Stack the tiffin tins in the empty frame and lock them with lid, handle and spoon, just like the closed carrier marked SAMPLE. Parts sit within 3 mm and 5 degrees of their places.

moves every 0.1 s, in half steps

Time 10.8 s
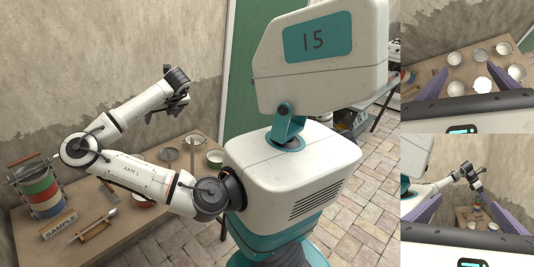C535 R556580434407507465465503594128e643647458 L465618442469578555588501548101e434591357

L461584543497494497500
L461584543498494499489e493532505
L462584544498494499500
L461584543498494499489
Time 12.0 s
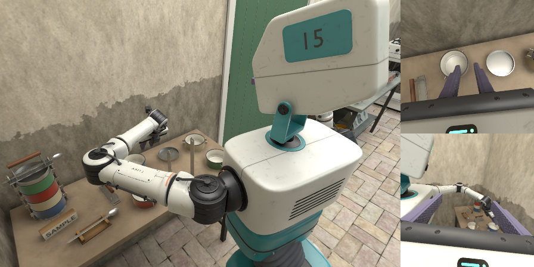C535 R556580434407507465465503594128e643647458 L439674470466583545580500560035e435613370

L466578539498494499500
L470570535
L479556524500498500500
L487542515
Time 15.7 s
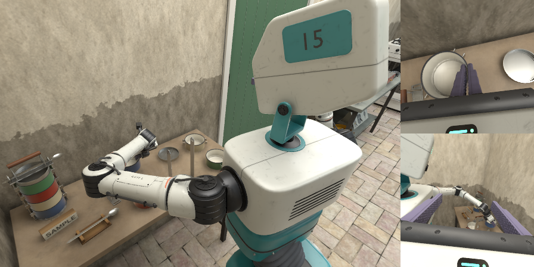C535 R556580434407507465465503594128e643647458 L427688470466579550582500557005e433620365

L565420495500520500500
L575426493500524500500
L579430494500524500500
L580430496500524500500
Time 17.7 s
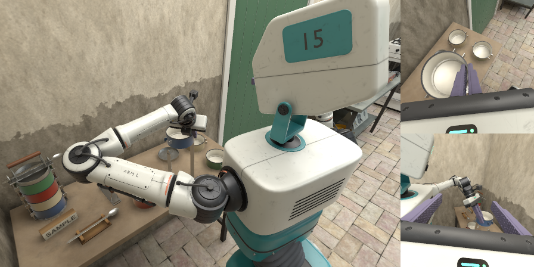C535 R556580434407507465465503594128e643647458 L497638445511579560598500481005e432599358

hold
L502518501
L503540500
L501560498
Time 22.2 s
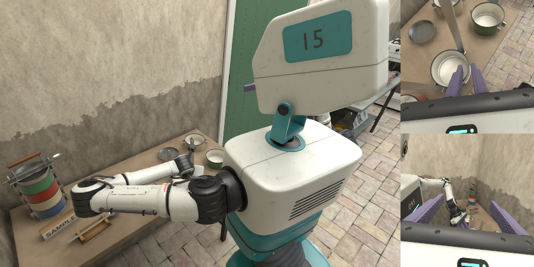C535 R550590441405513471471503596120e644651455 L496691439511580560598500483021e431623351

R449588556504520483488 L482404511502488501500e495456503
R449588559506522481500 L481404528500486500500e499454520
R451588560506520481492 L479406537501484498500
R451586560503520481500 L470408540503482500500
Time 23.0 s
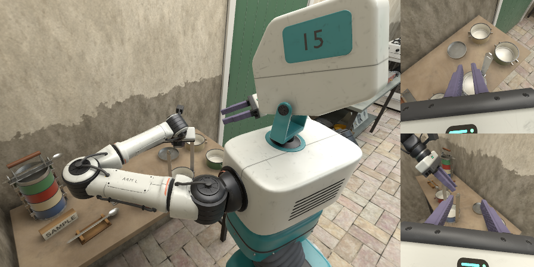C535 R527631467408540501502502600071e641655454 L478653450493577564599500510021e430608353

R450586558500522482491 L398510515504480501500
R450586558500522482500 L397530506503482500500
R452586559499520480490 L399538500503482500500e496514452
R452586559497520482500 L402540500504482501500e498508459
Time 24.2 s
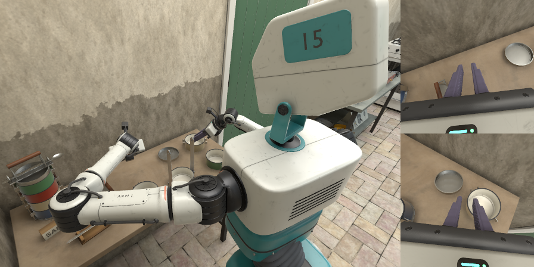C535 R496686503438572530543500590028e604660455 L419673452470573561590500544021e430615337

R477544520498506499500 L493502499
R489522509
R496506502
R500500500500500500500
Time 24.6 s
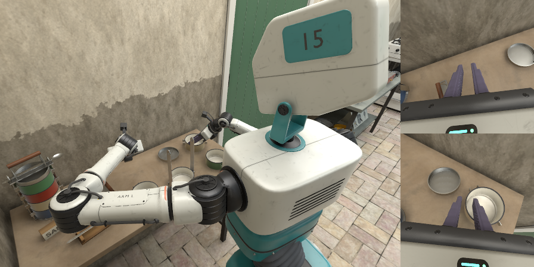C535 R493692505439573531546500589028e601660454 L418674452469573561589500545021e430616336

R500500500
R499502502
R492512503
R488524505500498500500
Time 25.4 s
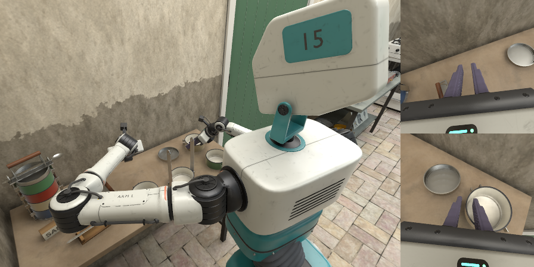C535 R489700507439573530545500590028e597660453 L419674452469573561589500545021e430616336

R496512502
hold
hold
R500500500500500500472
hold
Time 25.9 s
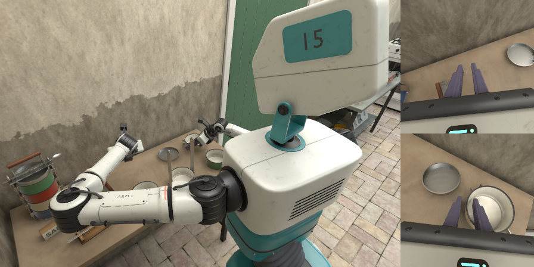C535 R488702507439573530545500589028e596660452 L419674452469573561589500545021e430616336

hold
hold
hold
hold
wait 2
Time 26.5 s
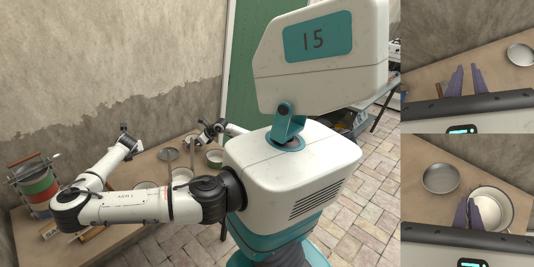C535 R488702507439573530545500589007e596660452 L419674452469573561589500545021e430616336

R500478500
R498452499501498498500
R495426493501496498500e494482513
R493414481500494500500
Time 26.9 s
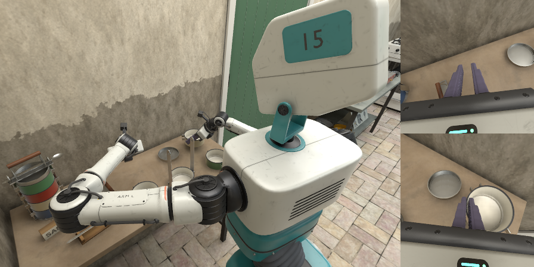C535 R488690506439573529543500590007e596658454 L419674452469573561589500545021e430616336

R486414459500488500500
R479422439500482500500
R473428427500480500500
R472430425500480500500
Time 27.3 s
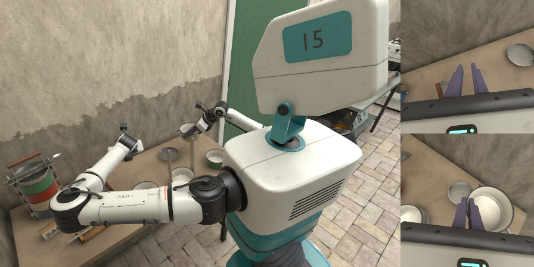C535 R484675495436573523533500594007e593653457 L419674452469573561589500545021e430616336

R473430424500480500500
R473430424500480500500
R475430425500480500500
R475430425500480500500
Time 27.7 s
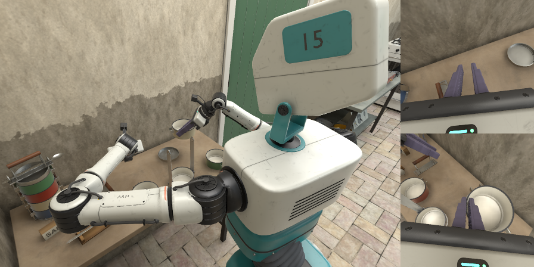C535 R478658476433573512517500599007e588648458 L419674452469573561589500545021e430616336

R475432425500480500500e460470497
R474432422500480500500e458470493
R481434418500478500500e463470494
R489440414500478500500
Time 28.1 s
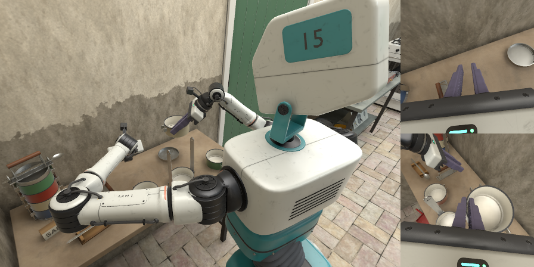C535 R473644458432573501501500600007e579641457 L419674452469573561589500545021e430616336

R502448409500478500500
R514460407500478500500
R530480410500478500500
R542496420498480499500e507522495
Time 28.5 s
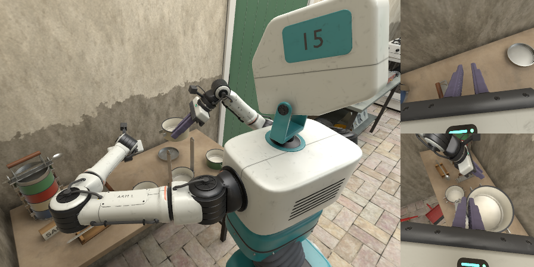C535 R477637439433573490485499599007e576638457 L419674452469573561589500545021e430616336

R541506437498484499500
R529506457498488499500
R515504479
R505502494500498500500
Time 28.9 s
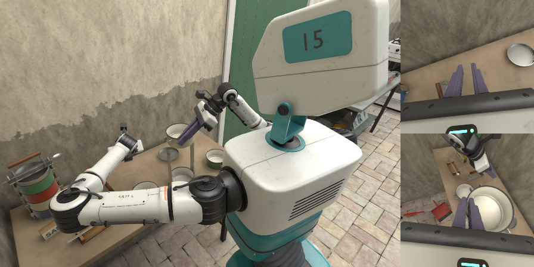C535 R483638431434574485479500598007e578642456 L419674452469573561589500545021e430616336

hold
hold
R500520500
R500544500
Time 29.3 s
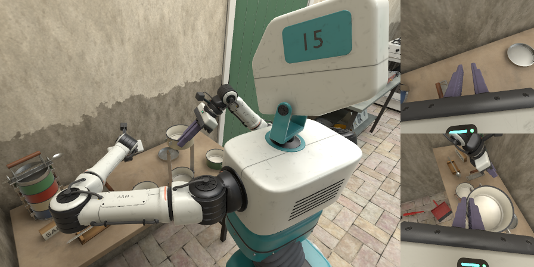C535 R483641431434574485478500598007e578643456 L419674452469573561589500545021e430616336

R500566500
R502580501
R502588501e535556480
R502590501
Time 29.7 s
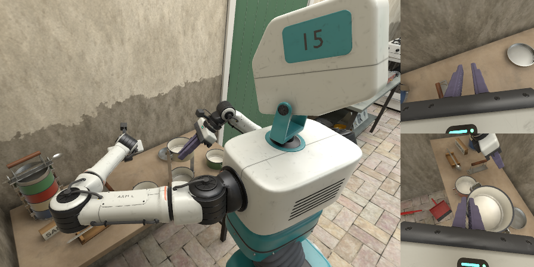C535 R483659431434573485478500598007e585654453 L419674452469573561589500545021e430616336

R500590500
R500590500
R500588500
R500584500
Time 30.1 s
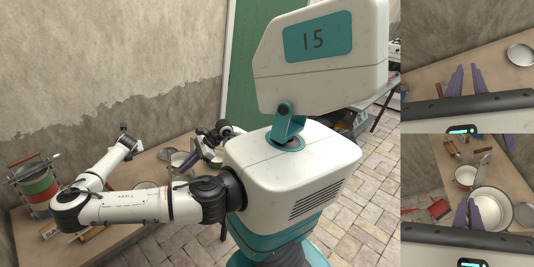C535 R483678431434573485478500598007e593663449 L419674452469573561589500545021e430616336

R503566500
R503548500
R500532500e509516487
R500524500
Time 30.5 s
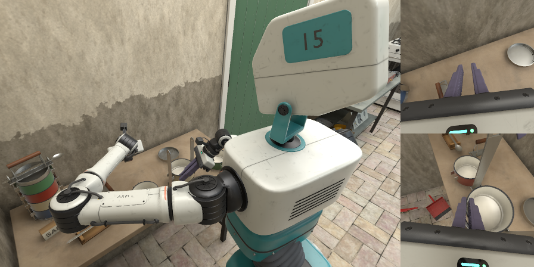C535 R483688431434573485478500598007e597668446 L419674452469573561589500545021e430616336

R500512500
hold
hold
hold
R500502500500500500515
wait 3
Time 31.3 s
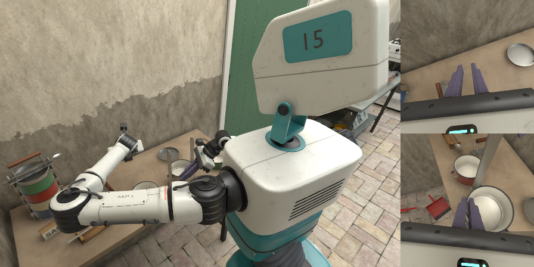C535 R483689431434573485478500598007e597668445 L419674452469573561589500545021e430616336

hold
R500500500
hold
hold
R515484505 L507506482498500499500
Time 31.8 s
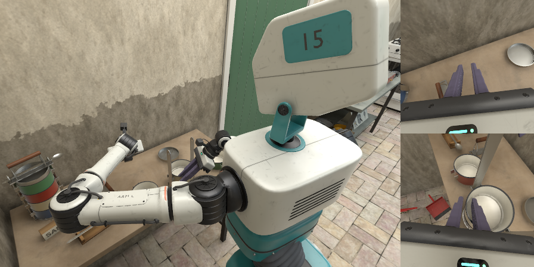C535 R483689431434573485478500598022e597668445 L419674451469573561589500545021e430616336

R532466509500502500500 L514512462497500497503
R551450515500506500500 L523518440494500498500
R564444524500510500500 L528524424491500495504
R574456543500516500500 L532526417490502494500
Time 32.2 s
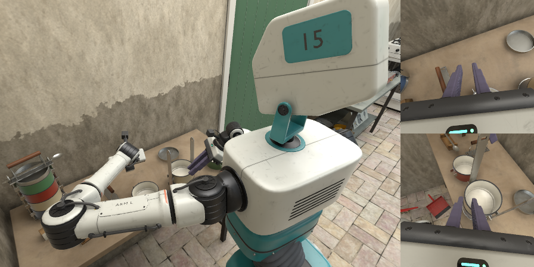C535 R495678435432573489484500599022e604667449 L424678437471577558589500545025e431615327

R579474558501524498500 L533526412490502494500
R583490566500530497500 L535528411488500495500
R582496571498532499500e575504493 L533530412488500495500
R580498572498534499500 L529536427490502494500
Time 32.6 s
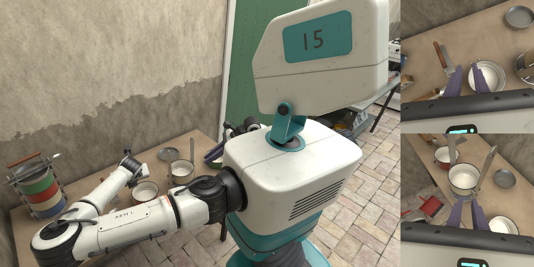C535 R511676448432573502503500600022e620666450 L431683421474581552590500544025e435613313

R580498572500534500500 L521540445491502495503
R582500573501534498500 L511542472
R582500573500534497500 L500538497
R580498572500534497500 L498522506
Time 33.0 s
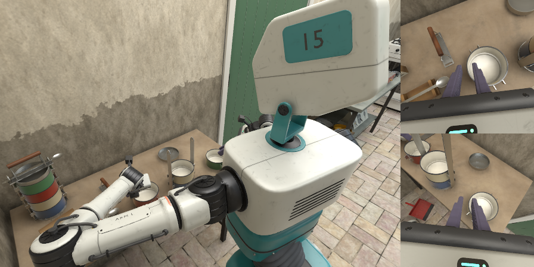C535 R529675464435574519529500596022e637664448 L433692414476583550590500543027e436613310

R583498572500532500500 L499508502
R585498570500532500500
R583498572500534497500
R582498571500534497500
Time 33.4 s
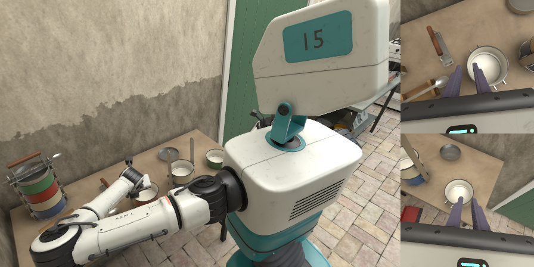C535 R549675482444574536554500584022e651660444 L433693414476584549590500543028e436613310

R585500570501534498500
R585498570500534500500
R585498570500534500500
R585498570501532498500e533482481
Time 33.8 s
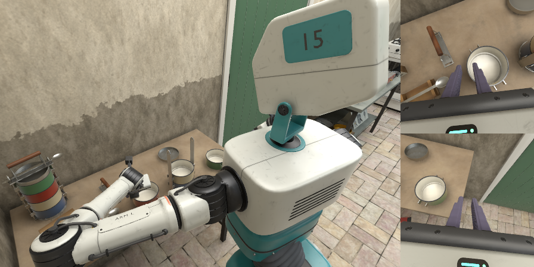C535 R567674497454574549573501568022e662654440 L433693414476584549590500543028e436613310

R586498569500532497500e527484484
R583498566498532499500
R577498561500530500500
R560498549501524498500
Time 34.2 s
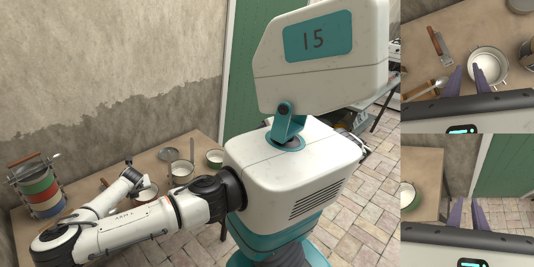C535 R585674511466575557587501550022e668650437 L433693414476584549590500543028e436613310

R542500534501518498500
R523498517
hold
R500500500
hold
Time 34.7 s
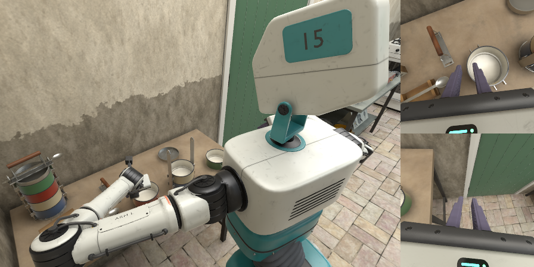C535 R589674514470575559589500545022e669649436 L433693414476584549590500543028e436613310

hold
hold
L498514506
L496528510
L495534512
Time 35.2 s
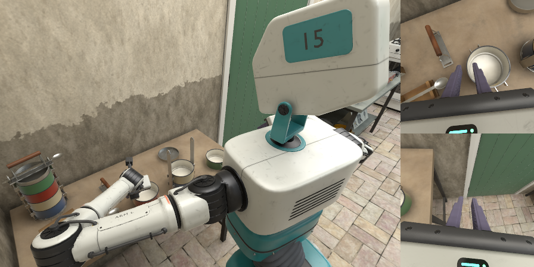C535 R589674514470575559589500545022e669649436 L433696415476584549590500543028e435614312

L494534510
L496528510
L496522507
hold
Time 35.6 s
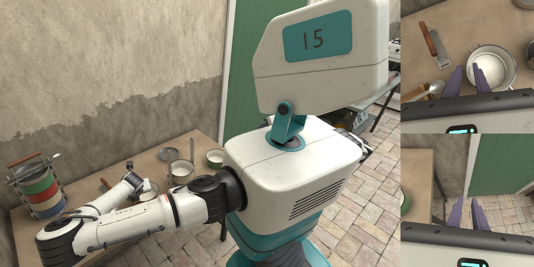C535 R589674514470575559589500545022e668649436 L432702417476584549590500543028e434616316

hold
L500500500
L500500500500500500471
hold
hold
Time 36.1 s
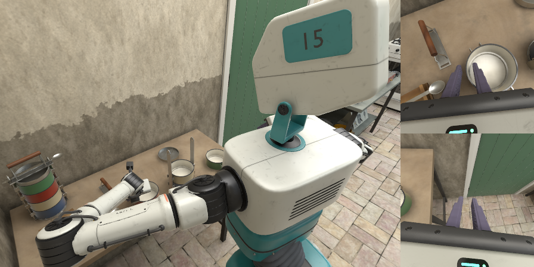C535 R589674514470575559589500545022e668649436 L431702417476584549590500543025e434616316

hold
hold
hold
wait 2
L502476501500502500500
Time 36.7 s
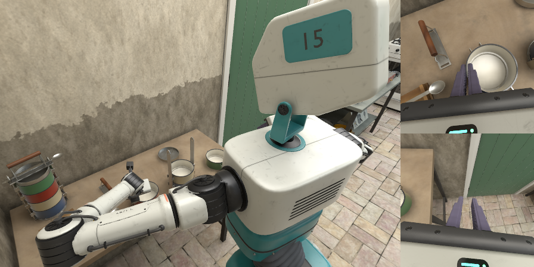C535 R589674514470575559589500545022e669649436 L431702417476584549590500543005e434616316

L502450501500504500500
L502422501500508500500
L505404504500516500500
L509402508500526500500
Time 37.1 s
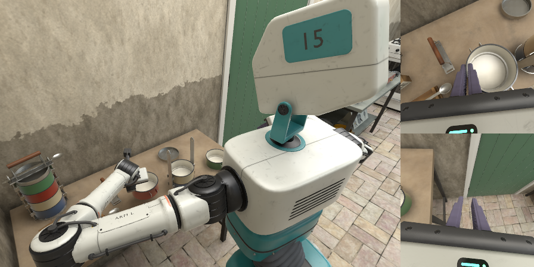C535 R589674514470575559589500545022e669649436 L432684418481584551594501534005e435613311

L514406512501532498500
L514410512501536498500
L515414510500536500500
L515416510500536500500
